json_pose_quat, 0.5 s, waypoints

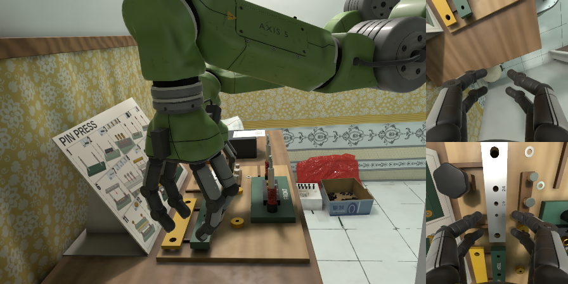R 522 -76 61, 0 0 -100, -100 0 0, 51, tips 18 -34 147, 18 34 147, -18 34 147, -18 -34 146. L 485 387 196, 0 0 -100, -92 39 0, 34, tips 18 25 146, 18 -25 147, -18 -25 146, -18 25 146. Base. Camera 393 753 420, 14 -94 -31, -99 -12 -9
{"right": {"position": [0.522, -0.076, 0.061], "rotation": [0.001, 0.707, -0.708, 0.001], "gripper": 0.051, "thumb": [0.018, -0.034, 0.147], "index": [0.018, 0.034, 0.147], "middle": [-0.018, 0.034, 0.147], "ring": [-0.018, -0.034, 0.146]}, "left": {"position": [0.485, 0.387, 0.196], "rotation": [0.001, 0.554, -0.832, 0.001], "gripper": 0.034, "thumb": [0.018, 0.025, 0.146], "index": [0.018, -0.025, 0.147], "middle": [-0.018, -0.025, 0.146], "ring": [-0.018, 0.025, 0.146]}, "base": [0.000, 0.000, 0.000]}

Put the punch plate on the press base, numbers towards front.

{"right": {"position": [0.523, -0.076, 0.034], "rotation": [-0.001, 0.711, -0.704, 0.001]}, "left": {"position": [0.486, 0.387, 0.196], "gripper": 0.035, "thumb": [0.018, 0.025, 0.147], "ring": [-0.018, 0.025, 0.147]}}
